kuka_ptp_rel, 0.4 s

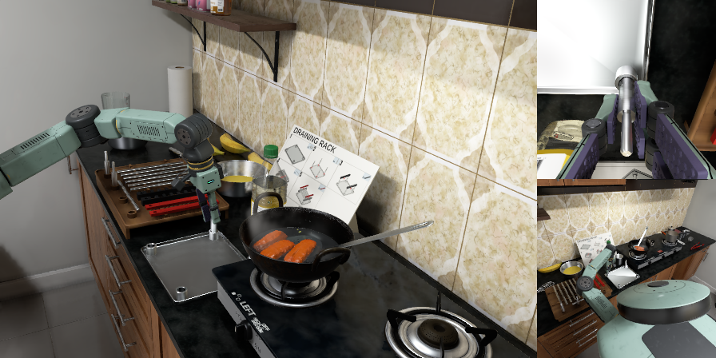R joints -22 109 86 81 82 91 116, 805 -200 73, 21 1 -98, -6 100 0, 14. Torso joints 571. Base. Camera 364 -1334 699, 43 81 -39, 89 -46 4

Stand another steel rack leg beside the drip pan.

PTP_REL {A1 -0.21, A2 -0.58, A3 0.45, A4 0.67, A5 0.48, A6 -0.65, A7 -0.35}
GRIP(7.8)
